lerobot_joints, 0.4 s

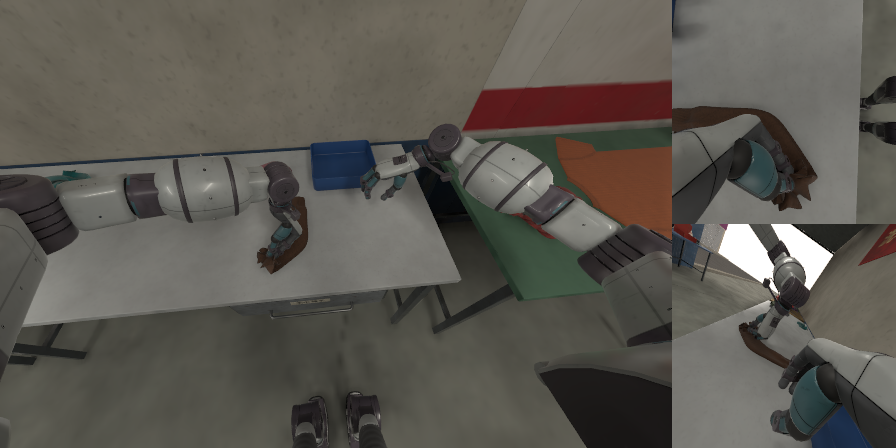R joints 60 51 -50 92 108 -63 -64, 667 -198 921, 2 25 -97, 10 96 25, 37, tips 22 29 153, 30 86 155, 6 87 154. L joints 89 38 -99 103 75 -86 16, 525 158 839, -46 61 -64, -39 51 77, 0, tips 22 -45 154, 30 -64 155, 7 -61 153. Torso joints 521. Base. Head -6 54. Camera 157 -7 1484, 58 -6 -81, -10 -100 0
{"right_j1.pos": 60.0, "right_j2.pos": 51.2, "right_j3.pos": -50.0, "right_j4.pos": 92.5, "right_j5.pos": 107.8, "right_j6.pos": -63.0, "right_j7.pos": -63.8, "right_grip.pos": 31, "right_thumb_x.pos": 21.8, "right_thumb_y.pos": 29.3, "right_thumb_z.pos": 153.0, "right_index_x.pos": 29.9, "right_index_y.pos": 86.2, "right_index_z.pos": 154.8, "right_middle_x.pos": 5.8, "right_middle_y.pos": 86.8, "right_middle_z.pos": 154.2, "left_j1.pos": 89.2, "left_j2.pos": 37.8, "left_j3.pos": -99.4, "left_j4.pos": 103.2, "left_j5.pos": 74.9, "left_j6.pos": -86.4, "left_j7.pos": 15.7, "left_grip.pos": 0, "left_thumb_x.pos": 21.9, "left_thumb_y.pos": -45.4, "left_thumb_z.pos": 154.4, "left_index_x.pos": 29.9, "left_index_y.pos": -64.4, "left_index_z.pos": 155.4, "left_middle_x.pos": 6.7, "left_middle_y.pos": -60.8, "left_middle_z.pos": 153.4, "t1.pos": 520.9, "forward.pos": 0.0, "left.pos": 0.0, "turn_left.pos": 0.0, "pan.pos": -5.7, "tilt.pos": 54.5}

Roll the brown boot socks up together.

{"right_j1.pos": 60.0, "right_j2.pos": 51.2, "right_j3.pos": -50.0, "right_j4.pos": 92.5, "right_j5.pos": 107.8, "right_j6.pos": -63.0, "right_j7.pos": -63.8, "right_grip.pos": 31, "right_thumb_x.pos": 21.8, "right_thumb_y.pos": 29.4, "right_thumb_z.pos": 153.0, "right_index_x.pos": 29.9, "right_index_y.pos": 86.6, "right_index_z.pos": 154.8, "right_middle_x.pos": 5.8, "right_middle_y.pos": 86.8, "right_middle_z.pos": 154.2, "left_j1.pos": 89.4, "left_j2.pos": 37.7, "left_j3.pos": -99.2, "left_j4.pos": 103.2, "left_j5.pos": 75.2, "left_j6.pos": -86.7, "left_j7.pos": 15.7, "left_grip.pos": 12, "left_thumb_x.pos": 21.1, "left_thumb_y.pos": -35.5, "left_thumb_z.pos": 153.3, "left_index_x.pos": 29.5, "left_index_y.pos": -80.5, "left_index_z.pos": 155.5, "left_middle_x.pos": 5.7, "left_middle_y.pos": -80.2, "left_middle_z.pos": 154.2, "t1.pos": 520.9, "forward.pos": 0.0, "left.pos": -0.1, "turn_left.pos": 0.0, "pan.pos": -5.6, "tilt.pos": 54.4}
